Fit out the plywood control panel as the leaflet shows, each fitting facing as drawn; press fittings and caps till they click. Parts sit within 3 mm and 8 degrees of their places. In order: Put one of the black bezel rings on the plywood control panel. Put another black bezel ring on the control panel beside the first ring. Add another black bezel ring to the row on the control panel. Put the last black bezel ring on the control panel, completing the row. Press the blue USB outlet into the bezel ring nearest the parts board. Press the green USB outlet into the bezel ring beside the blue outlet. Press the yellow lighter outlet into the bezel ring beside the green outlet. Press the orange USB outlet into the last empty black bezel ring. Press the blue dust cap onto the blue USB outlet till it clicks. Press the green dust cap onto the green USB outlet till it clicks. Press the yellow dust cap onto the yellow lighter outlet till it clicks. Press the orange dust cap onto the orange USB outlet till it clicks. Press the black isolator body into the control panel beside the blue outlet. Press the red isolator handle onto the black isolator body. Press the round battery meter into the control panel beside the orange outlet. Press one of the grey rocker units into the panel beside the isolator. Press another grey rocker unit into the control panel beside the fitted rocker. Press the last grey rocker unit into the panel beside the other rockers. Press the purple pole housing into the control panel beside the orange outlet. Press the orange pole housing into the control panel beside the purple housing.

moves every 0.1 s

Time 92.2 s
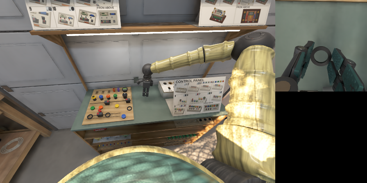C545 R519645396500600499515501599040e614534348 E490544

R546494531501495500500e528507485
R546494531501495499500e527508485
R546495531501495499500e522508487
R546495531500494499500e520508488
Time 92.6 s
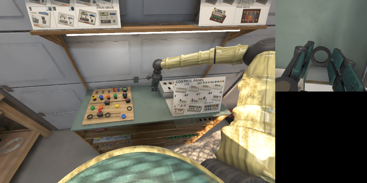C545 R540643409500600500507500600040e626538341 E490544

R546495531500494500500e518508489
R546496531501495500500e516508490
R546497531501495499500e514510492
R546497531501494499500
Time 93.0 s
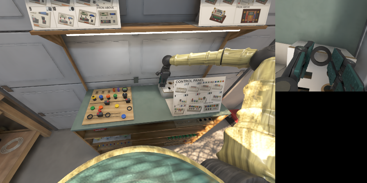C545 R560641423499600500498500600040e633542337 E490544

R546498531501494499500
R544499529501495499500
R540501526500496499500e505511499
R530504520500497500500e503511501
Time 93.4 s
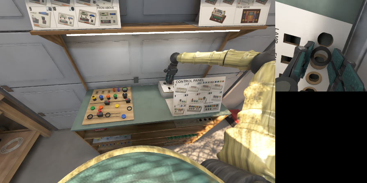C545 R579641434500600499491501600040e636546336 E490544

R518506513501498500500
R508504506
hold
hold
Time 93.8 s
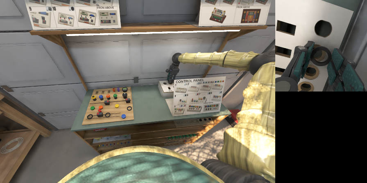C545 R583643437500600500490500599040e636547336 E490544

hold
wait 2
R498499499
hold
hold
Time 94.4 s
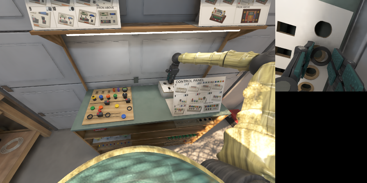C545 R582643437500600500490500599040e636547336 E490544

R499499500
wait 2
R502502494
R505504491
R504503493
